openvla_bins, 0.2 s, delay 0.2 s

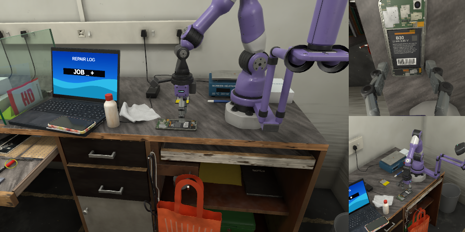R 29 -3 755, 4 88 47, 13 -47 87, 58. Camera 394, -2 -88 -47

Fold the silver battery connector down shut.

107 126 134 130 121 143 0
